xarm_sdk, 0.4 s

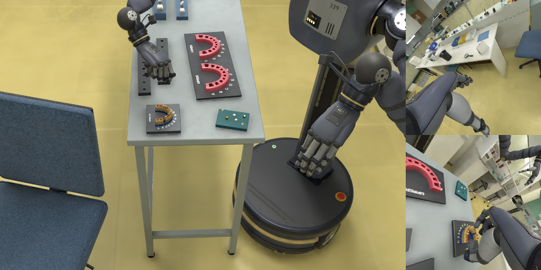R 497 -319 103, 20 20 -96, -28 95 14, 17, tips 16 24 106, 17 67 108, 7 44 74, -10 40 66, -22 39 60. L 534 298 334, 0 0 -100, -100 0 0, 96, tips 15 12 123, 21 -106 124, 4 -106 125, -13 -107 122, -28 -104 102. Base. Camera 1223 611 1178, -47 -46 -75, -73 69 3
right.set_servo_cartesian([496.8, -318.7, 103.2, 171.9, 14.5, -165.5])
right.set_gripper_position(149)
right.move_thumb(16.5, 23.8, 106.2)
right.move_index(17.2, 67.4, 107.5)
right.move_middle(6.7, 44.0, 74.0)
right.move_ring(-9.8, 40.3, 65.6)
right.move_little(-21.7, 39.1, 59.6)
left.set_servo_cartesian([533.7, 297.8, 333.7, 179.9, 0.0, -89.9])
left.set_gripper_position(850)
left.move_thumb(15.0, 12.0, 123.1)
left.move_index(21.1, -105.7, 124.2)
left.move_middle(4.0, -106.2, 125.3)
left.move_ring(-12.6, -106.9, 121.5)
left.move_little(-28.2, -104.4, 102.2)
base.move(0.0, 0.0, 0.0)

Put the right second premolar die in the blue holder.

right.set_servo_cartesian([445.8, -370.2, 100.9, 177.2, 29.2, -144.9])
right.set_gripper_position(142)
right.move_thumb(16.6, 22.8, 106.0)
right.move_index(16.8, 66.7, 107.5)
right.move_middle(6.7, 44.0, 74.1)
right.move_ring(-9.8, 40.2, 65.7)
right.move_little(-21.5, 39.0, 59.6)
left.set_servo_cartesian([533.6, 297.8, 334.0, 180.0, 0.0, -90.0])
base.move(0.1, -0.1, 0.0)
